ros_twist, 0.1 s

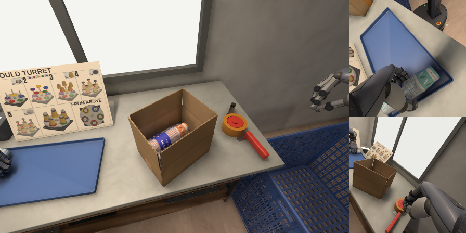R 467 -344 1108, 5 33 -94, 74 62 26, 0, tips 15 41 124, 21 51 126, 4 49 125, -12 51 122, -28 53 109. L 355 704 819, -9 46 -88, -18 86 47, 62, tips 15 -8 125, 21 -85 125, 4 -85 125, -13 -86 121, -27 -88 109. Base. Head 4 46. Camera 130 5 1392, 70 4 -72, 6 -100 0

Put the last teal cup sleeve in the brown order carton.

right_twist: {linear: {x: 0.000, y: 0.000, z: 0.000}, angular: {x: 0.00, y: 0.00, z: 0.00}}
right_gripper: {position: 0.000}
right_thumb: {thumb_x: 0.000, thumb_y: 0.000, thumb_z: 0.000}
right_index: {index_x: 0.000, index_y: 0.000, index_z: 0.000}
right_middle: {middle_x: 0.000, middle_y: 0.000, middle_z: 0.000}
right_ring: {ring_x: 0.000, ring_y: 0.000, ring_z: 0.000}
right_little: {little_x: 0.000, little_y: 0.000, little_z: 0.000}
left_twist: {linear: {x: 0.000, y: 0.000, z: 0.000}, angular: {x: 0.00, y: 0.00, z: 0.00}}
left_gripper: {position: 0.062}
left_thumb: {thumb_x: 0.000, thumb_y: 0.000, thumb_z: 0.000}
left_index: {index_x: 0.000, index_y: 0.000, index_z: 0.000}
left_middle: {middle_x: 0.000, middle_y: 0.000, middle_z: 0.000}
left_ring: {ring_x: 0.000, ring_y: 0.000, ring_z: 0.000}
left_little: {little_x: 0.000, little_y: 0.000, little_z: 0.000}
cmd_vel: {linear: {x: 0.000, y: 0.000}, angular: {z: 0.00}}
head: {pan: 0.00, tilt: 0.00}
